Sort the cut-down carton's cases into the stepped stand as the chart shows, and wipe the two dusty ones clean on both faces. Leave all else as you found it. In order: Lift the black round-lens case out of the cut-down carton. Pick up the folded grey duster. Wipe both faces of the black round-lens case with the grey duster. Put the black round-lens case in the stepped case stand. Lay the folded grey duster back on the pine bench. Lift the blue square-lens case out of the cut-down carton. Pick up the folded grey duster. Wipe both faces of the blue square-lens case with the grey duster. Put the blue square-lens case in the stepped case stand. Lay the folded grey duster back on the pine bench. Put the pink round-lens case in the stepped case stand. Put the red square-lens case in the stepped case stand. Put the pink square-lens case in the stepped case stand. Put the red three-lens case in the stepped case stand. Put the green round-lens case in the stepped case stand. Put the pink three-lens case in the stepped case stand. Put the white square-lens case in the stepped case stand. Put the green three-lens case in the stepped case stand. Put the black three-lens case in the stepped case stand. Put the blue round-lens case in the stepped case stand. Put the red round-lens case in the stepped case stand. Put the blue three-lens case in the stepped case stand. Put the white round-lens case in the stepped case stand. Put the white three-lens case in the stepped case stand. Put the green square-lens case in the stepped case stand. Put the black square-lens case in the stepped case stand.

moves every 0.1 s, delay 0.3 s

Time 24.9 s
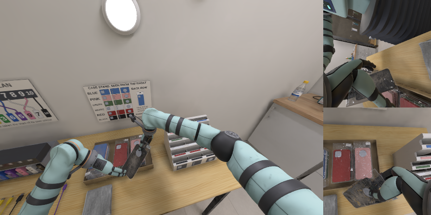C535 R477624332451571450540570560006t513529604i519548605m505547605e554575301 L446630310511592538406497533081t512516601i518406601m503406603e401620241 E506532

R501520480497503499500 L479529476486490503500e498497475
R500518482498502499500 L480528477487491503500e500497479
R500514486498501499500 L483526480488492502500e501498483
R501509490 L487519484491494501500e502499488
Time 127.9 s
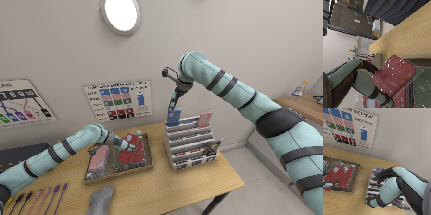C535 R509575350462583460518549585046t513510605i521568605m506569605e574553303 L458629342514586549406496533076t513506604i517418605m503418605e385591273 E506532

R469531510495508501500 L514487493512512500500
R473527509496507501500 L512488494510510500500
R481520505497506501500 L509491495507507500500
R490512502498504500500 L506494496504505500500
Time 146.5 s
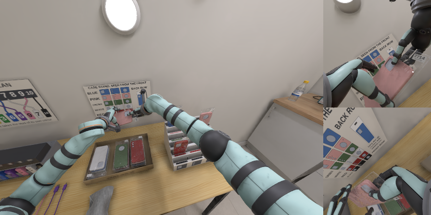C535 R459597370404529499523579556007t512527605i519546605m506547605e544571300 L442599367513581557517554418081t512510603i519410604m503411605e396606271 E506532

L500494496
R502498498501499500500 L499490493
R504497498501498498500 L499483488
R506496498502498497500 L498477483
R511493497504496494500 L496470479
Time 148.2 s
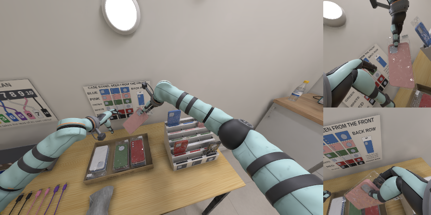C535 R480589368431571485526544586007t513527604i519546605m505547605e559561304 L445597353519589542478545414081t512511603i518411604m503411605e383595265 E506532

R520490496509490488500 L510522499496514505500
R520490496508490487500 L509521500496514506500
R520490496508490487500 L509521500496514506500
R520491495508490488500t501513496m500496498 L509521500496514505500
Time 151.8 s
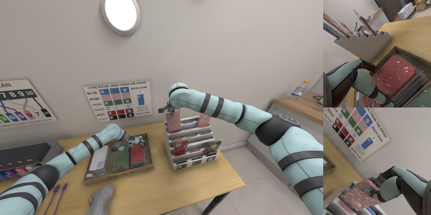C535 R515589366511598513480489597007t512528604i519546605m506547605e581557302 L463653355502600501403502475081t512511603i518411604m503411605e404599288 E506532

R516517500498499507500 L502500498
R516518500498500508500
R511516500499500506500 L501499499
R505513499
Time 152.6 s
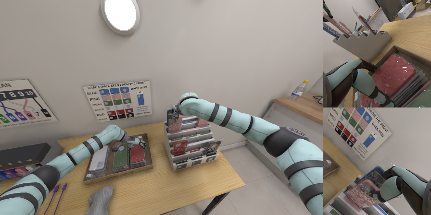C535 R521601366498599511479489597007t512528604i519546605m506547605e590566298 L462654354502600501403502475081t512511603i518411604m503411605e404599288 E506532

Rt503513496i499492497
hold
hold
R500499499
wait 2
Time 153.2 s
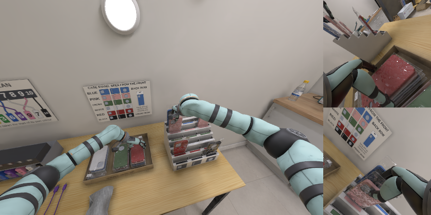C535 R521600366498599511479489597007t513527604i520546605m506547605e590566298 L463654355502600501403502475081t512511603i518411604m503411605e404599288 E506532

Rt502510498i499494498m499496499 Lt500497501i500503501m500503500
Rt501503499i500498499m500499499 Lt500492501i500508501m500508500
Rt500499500i500501500m500501500 Lt500488501i500511501m500512500
Ri500502500 Lt500496501i500507501m500501500
Rt500499500i500502500m500502500 Lt500494502i500501501
Rt500498500i500502500m500503500 Lt500490503i500503502m500499501
Rt500494500i500507500m500508500 Lt500489502m500501500
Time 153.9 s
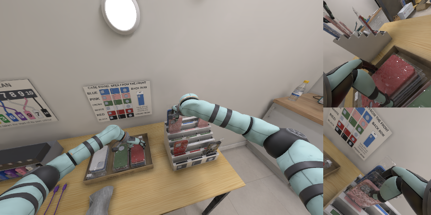C535 R521601366498599511479489597009t513526605i521547605m506548605e590566298 L463653355502600501403502475077t512507604i518417605m503417605e404599288 E506532

Rt500490500i500513500m500515500 Lt501488502i500507501m500503500
Rt500486500i499517500m500519500 Li500508501m500504500
Ri499514500m499524500
Rt500494500m499526499
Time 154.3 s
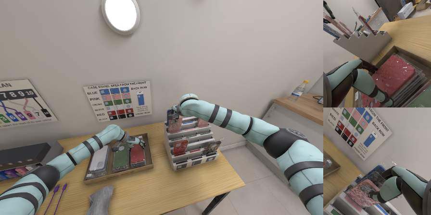C535 R521601366498599511479489597017t512522605i521552605m506551604e590567298 L462653355502600501403502475077t512505605i518416606m503415606e404599288 E506532

Rm499525499
R500498506m500524498
Rm500524498
Rm500523497
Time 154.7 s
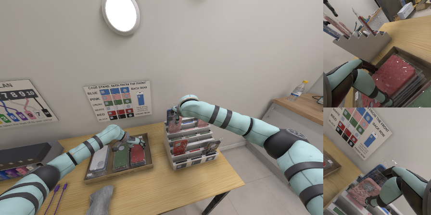C534 R521601366498599512479488597042t512510605i520568605m505561604e590567299 L462653356502600501403502475076t512505605i518417606m503416605e404599290 E506532

Rm500522497
Rm500522497
R499497509
R499496509
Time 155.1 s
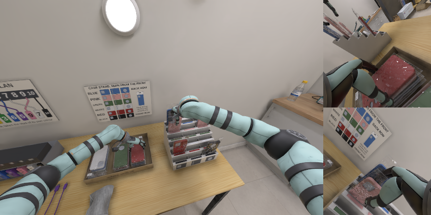C534 R521601366498599513479487597045t512510605i520568605m505567605e590567300 L462653356502600501403502475076t512505605i518417606m503416605e404600290 E506532

R499495509m501520496
R499494509
R498491509
R498486509
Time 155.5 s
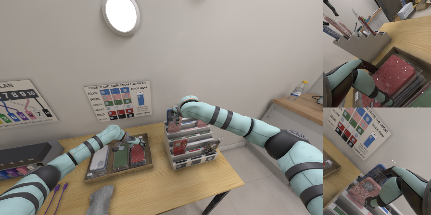C534 R521600366497599513479487597046t512510605i520568605m505569605e590567300 L462653356502600501403502475076t513505605i518417606m503416605e404600290 E506532

R498478509m501521497
R498473508e496478504
R498468506e497476503 L499499502
R498466504498500500500m501517499 L499496501
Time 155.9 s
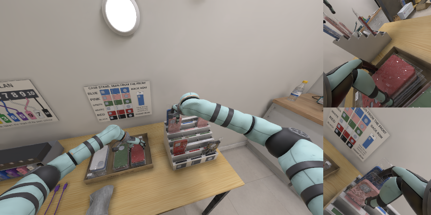C534 R521597366498599513479487597046t512510605i520568605m505569604e590566300 L462653356502600501403502475076t513505605i518417606m503416605e404600290 E506532

R493470502495503501500m500513499 L500492500
R488478500492506502500m500512499 L500487499501501500500
R485489497490508504500m500504500 L500483496504504500500
R484496495490509504500m500498501 L501481492507508500500
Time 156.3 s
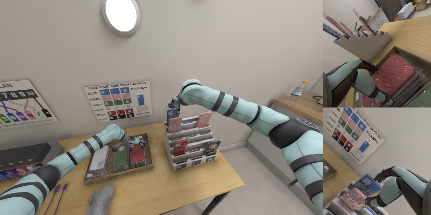C535 R520583366497600509481490598052t512510605i520568605m506581604e588555300 L463652355502600501403502475076t513505605i518417606m503416605e403599289 E506532

R484499494490509504500m500487502 L503482489510511501500
R485501494490509505500m500484502 L503483488512512501500t499489501m501503500
R485503495490509505500m500487501 L503484489512512500500
R485506496490509505500i501504500m499488500 L503485490512513500500
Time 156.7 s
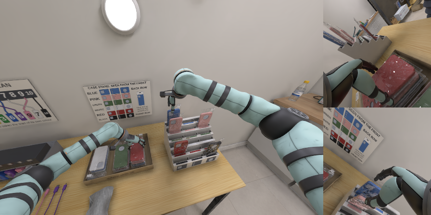C535 R513581364492599494495505600052t512510605i520568605m506581605e580550302 L463645352502599511401503486076t513505605i518417606m503416605e400597286 E506532

R484510496490509505500i501507501m499487500 L504486490512513501500
R485510496490509504500m500490499 L503485490512513501500
R485509495490510504500i500501500m500496499 L502485489512513501500
R485508494490510505500m500502500 L503484488512513500500
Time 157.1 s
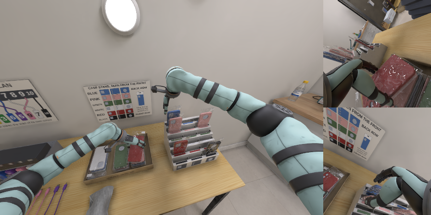C535 R507582363483597483506518598047t512510605i520567605m505572606e573549304 L464639350504596527400503503076t512505604i518417606m504416605e396596283 E506532

R486509494490509505500m500504501 L503485488512513500500
R486511495490509505500m500503500 L503485489512513501500
R486512495490509505500 L503485489512513501500
R485512495491509504500 L503485490512513500500
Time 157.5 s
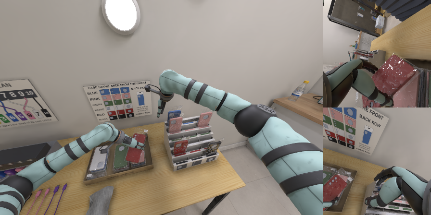C535 R498588361472591469519537591045t512510605i520569605m505567605e563550304 L466632345511589545403499526076t512505604i518417606m504416605e392595278 E506532

R485512495491509504500 L503485490512513500500t501489502m499503501
R486512495491509505500 L502486489512513501500
R488511495492508504500 L502486490511512501500
R491508496494506503500 L503488492510510500500
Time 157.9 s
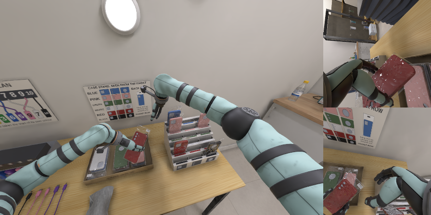C535 R491594359462583460529552581046t512510605i520569605m505568605e555553304 L467626341521579558411491544076t512505604i518417606m504416605e389595275 E506532

R494505497496504502500 L503491494507507500500
R497503497497503502500 L502494496504504500500
L501497497502502500500
L501498498
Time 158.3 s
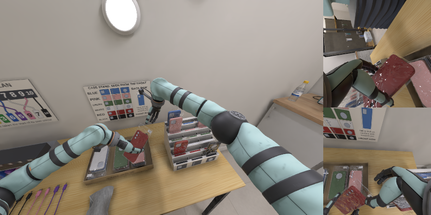C535 R486598358454577456533561572046t512510605i520569605m505568605e549555303 L468621338529570565418483555076t513505605i518417606m503416606e387594273 E506532

hold
hold
hold
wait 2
R502498498
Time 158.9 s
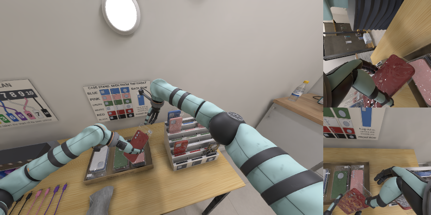C535 R485598357452576456534562571046t512510605i520569605m505568605e548555303 L468620338531569566419482556076t513505605i518417606m503416606e387594272 E506532

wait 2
R501498498
hold
R501501497t500505500i500495500m500495500
R500505496498500501500
R497510493497500502500i500495500m500495500
R493515488498499501500t500504500i500495500m500496500
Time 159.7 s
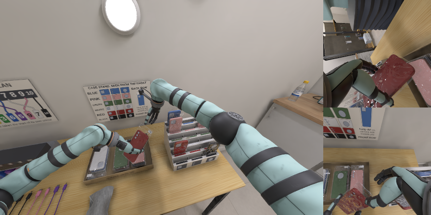C535 R486599357452576456534562571044t512511605i520568605m505567605e549556303 L468620338531569566419482556076t513505605i518417606m503416606e387594272 E506532

R489518484499499501500t500505500i500495500m500496500
R487518483499500501500i500495500m500496500
R489515485t500505500i500495500m500496500
R492510489t500505500i500495500m500496500
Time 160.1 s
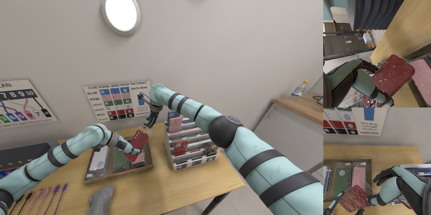C535 R482605353451574453532565569032t513517605i520561605m505561605e549560303 L468620338531569566419483556076t513505605i518417606m503416606e387594272 E506532

R496505493t500505500i500495500m500496500
Rt500505500i500494500m500496500
Rt500505500i500494500m500496501
Rt500506500i500494500m500496501
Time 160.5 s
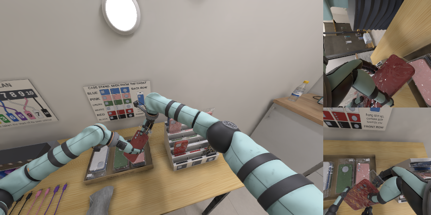C535 R478611349451573452532566568021t513522605i520555605m505556605e548564302 L468620338531569566419482556076t513505605i518417606m503416606e387594273 E506532

Rt500506500i500494500m500495500
Rt500506500i500494500m500494500
Rt500501499i500499499m500494499
hold
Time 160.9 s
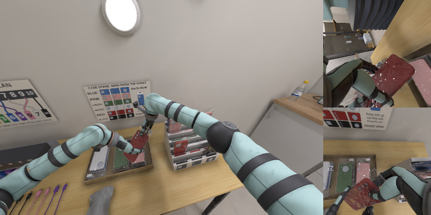C535 R478611349451573452532566568010t513528605i520549606m505551606e548564302 L468620338531569566419482556076t513505605i518417606m503416606e387594272 E506532

Rt500510497i499494498m500498498
Rt501515496i499492498m500497498
Rt501518495i498491498m500496498
Rm499495497 Lt500495501i499504501m500502500
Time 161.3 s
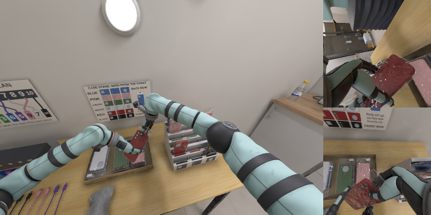C535 R478611349451573452532566568008t513527605i520548605m505547606e548564302 L468620338531569566419482556076t513505605i518417606m503416606e387594272 E506532

Rm499494497 Lt499500500i501500500m500499500
Rt501515495i498490496 Lt500501500i500499500
Lt500501500i500498500m500498500
Lt500502500i500498500m500498500
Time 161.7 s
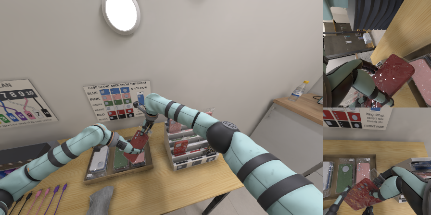C535 R478611349451573452532566568006t513529605i521548607m505548605e548564302 L468620338531569566419482556077t513506604i518416605m503416606e387594272 E506532

Lt500504499i500497499m500496499
Li500497499
hold
Rt504516494i497493497
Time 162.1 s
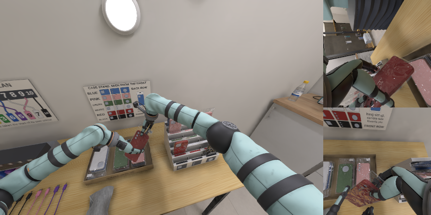C535 R478611349451573452532566568006t511529605i521546606m505548605e548564302 L468620338531569566419482556081t513508604i518413605m503413606e387594272 E506532

hold
L500496497
L498492493
R503496498501500500500 L495486486
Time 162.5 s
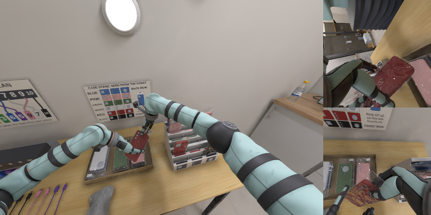C535 R478611349451573452532566568006t512529605i520547606m505548605e548564302 L468620338531569566419482556081t513510603i518411604m503411605e387594272 E506532

R506491498502499500500 L492478479
R511482498503497499500 L489478478498498500500
R518472498505496498500 L486485482494495500500
R524465498507495498500 L486496492491492500500
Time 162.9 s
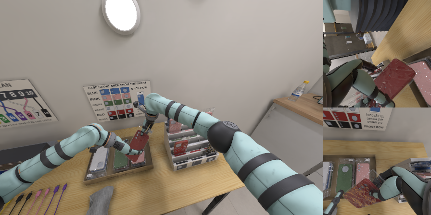C535 R479610348452574453532565569006t512529605i520547606m505548605e550563303 L465615332530569566419482556081t513510603i518411604m503411605e382589269 E506532

R527459498508493498500 L488509503489489500500e499500498
R530457499508492498500 L490517510487487499500
R532458499509492498500 L490520512487487499500
R535459498510492498500 L489519512488487500500
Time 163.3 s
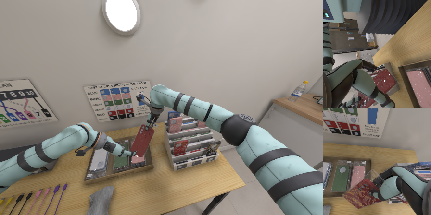C535 R488595349457580458528556578006t512529605i520547606m505548605e562556305 L459613329523576560413489548081t513510603i518411604m503411605e378584265 E506532

R538462497511491497500 L489519511488487500500
R540466497512490497500 L490519511488487500500
R542470497513489497500 L490519512488487500500
R544476498513489496500 L489519512488487500500
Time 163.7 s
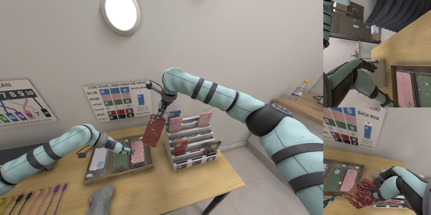C535 R503579348465588467519541589006t512529605i520547606m505548605e577547303 L453623334514587547405498530081t513510603i518411604m503411605e380586267 E506532

R545482498513490496500 L489518512488487500500
R545487498513490496500 L489519512488487500500
R545492497513489496500 L489519512488487500500
R545496497513489497500e535519479 L489519513488487500500
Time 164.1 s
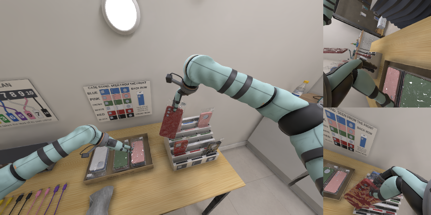C535 R522569348474595481506521598006t512529605i520547606m505548605e594545297 L448633339506595532401503511081t513510603i518411604m503411605e382588270 E506532

R545499498513489497500e533523477 L489519512488487500500
R543501498512490496500 L490518511489488500500
R539503497512491496500 L491517511490489500500
R530502497509493498500 L492513508492491500500
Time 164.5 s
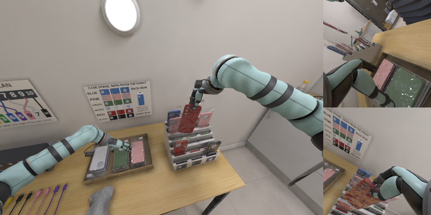C535 R542567348480598498490500599006t513529605i520548606m505548605e610553287 L442643345503599513401504490081t513510603i518411604m503411605e386591275 E506532

R520501498506496499500 L494507505495494500500
R511500499503498499500 L496504502498496501500
R504499499501499499500
hold
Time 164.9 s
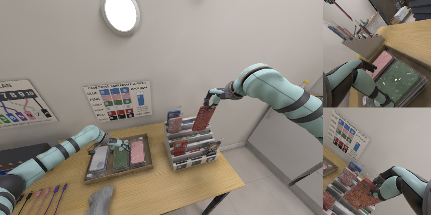C535 R555569348484598510479487597006t513529605i520548606m505548605e619559278 L438649349502600501403503477081t513510603i518411604m503411605e389592278 E506532

hold
hold
hold
R499499499t502515495i499491497
hold
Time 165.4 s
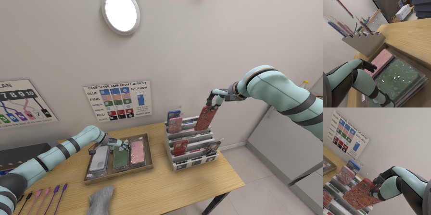C535 R556569348485598511478486597006t513529605i520548606m505548605e620559277 L438650349501600501403502475081t513510603i518411604m503411605e389592278 E506532

hold
hold
R500504499499500501500
R500512499499501502500 L501499500
R500523499499501503500 L501501500
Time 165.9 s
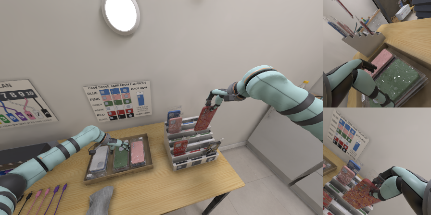C535 R556569349485598511478486597006t512529605i521547606m505548605e620559277 L438650349501600501403502475081t513510603i518411604m503411605e389592278 E506532

R500534498499501502500 L500501499
R500542496499501501500 L500502499500500499500
R500546495e499534491 L500503499
R500547496e498534490 L500503499
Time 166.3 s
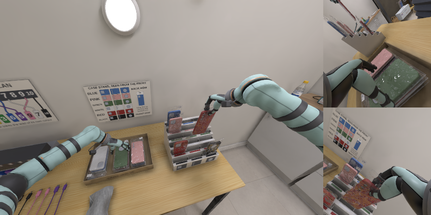C535 R556579348481598509480487597006t512529605i521547606m505548605e621566275 L438651349501600501403502475081t513510603i518411604m503411605e390593278 E506532

R500544498 L500504499
R499535500 L501504499
R499525502500499500500 L501504498
R498514504500496500500 L500503498
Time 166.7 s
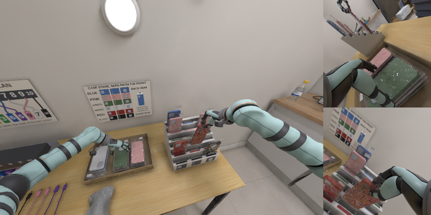C535 R555600347481598508480488597006t512529605i521547606m505548605e620579271 L438653349502600501403503475081t513510603i518411604m503411605e390594278 E506532

R499505504501495500500 L500502499
R500502503 L500502499
R500503502500500500500 L500501499
R504503502500502500500 L500500499
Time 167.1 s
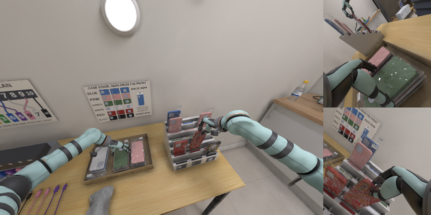C535 R555608349481598508476488596006t512529605i521547606m505548605e619584270 L438655349503600501403503475081t513510603i518411604m503411605e391595278 E506532

R507501501500503500500 L500500499
R506500500500503500500 L500500499
R502501499 L500500499
R496506497501501497500
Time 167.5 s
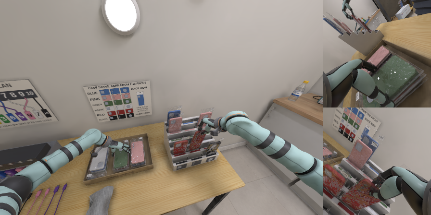C535 R556610351481598508478488597006t512529605i521547606m505548605e619584270 L438656349502600501403502475081t513510603i518411604m503411605e392596278 E506532

R490512495502501494500t503516495i497490496 L501500499
R487516494502501493500
R487518493502501493500 L500499499
R491516495502500494500 L500499499
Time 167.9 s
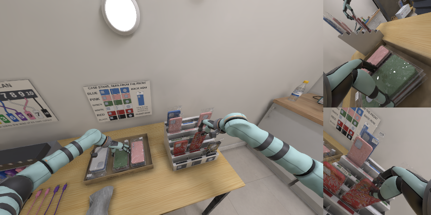C535 R555613350485598510479487597006t512529605i521547606m505548605e617586271 L438657349502600501403502475081t513510603i518411604m503411605e392596278 E506532

R495513497
R499506498
hold
hold
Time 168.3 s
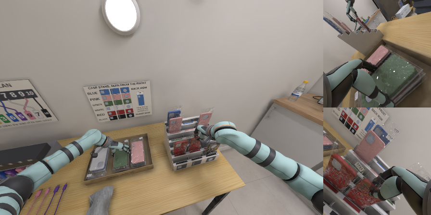C535 R551621349493599512479487597006t513529605i521547606m505548605e614591271 L438657349502600501403502475081t513510603i518411604m503411605e392596278 E506532

hold
R500499499t502508498i499495499m500497499 Lt500495501i500505501m501506500
Rt499500500i500499500m500499500 Lt500490501i500511501m501512500
Rt500499500i500501500m500501500 Lt500492501i500511501m500512500
Rt500499500i500502500m500502500 Lt500495502i500501501m500499501
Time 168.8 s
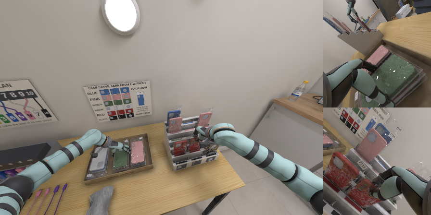C535 R551621348493599512479487597006t513529605i521547606m505548605e614591271 L438657349502600501403502475081t513510603i518411604m503411605e392596278 E506532

Rt500499500i500503500m500503500 Lt500491503i500502502m500499501
Rt500498500i500503500m500503500 Lt500489502i500503501
Rt500493499i499509499m500508500 Lt500490502m500501500
Rt500489499i499513499m500513500 Lt500490502i500505501m500502500
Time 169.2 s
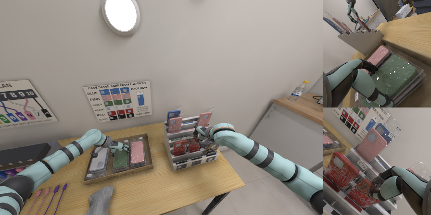C535 R551621349493599512479487597010t512526605i521549606m505550605e614591271 L438657349502600501403502475079t513508604i518416606m503416606e392596279 E506532

Rt500485499i499516499m500516500 Lt500489502
Rt500489500m500511500 Lt500488502i499507501m500503500
Lt500487502
hold
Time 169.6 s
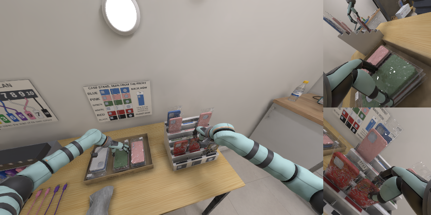C535 R551622349493599512479487597029t512518605i520559605m505560605e614591271 L438656349502600500403502475077t513506604i518416606m504416606e392596279 E506532

Ri500501500
hold
R500498499
R500497499
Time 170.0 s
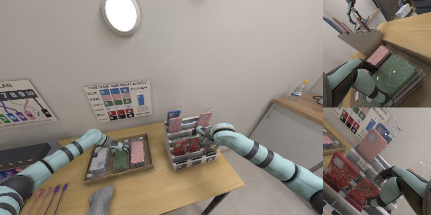C535 R551622349493599512479487597046t512509605i520568605m505569605e614591271 L438656349502600500403502475077t512506605i518417606m503416606e392596279 E506532

R500496499
R500496499
R500493499
R501489499
R501482500
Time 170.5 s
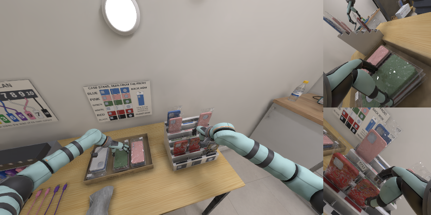C535 R551621348493599512479487597046t512509605i520568605m505569605e614591272 L438656349502600500403502475077t512506605i518417606m503416606e392596279 E506532

R500474500
R500467499 L500499499
R499464499 L500497499
R495464499496501500500 L501494499
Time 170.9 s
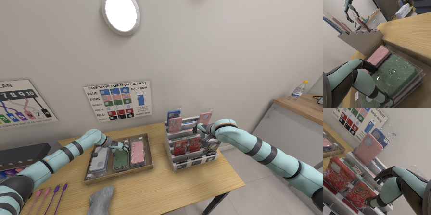C535 R551613349493599512479487597046t512509605i520568605m505569605e615587273 L438656349502600500403502475077t512506605i518417606m503416606e392596279 E506532

R489466500492503501500 L501489499
R483469500489504502500 L502483498502502500500
R480472500486504503500 L505477496504505500500
R479474500486505503500 L509476494508508500500
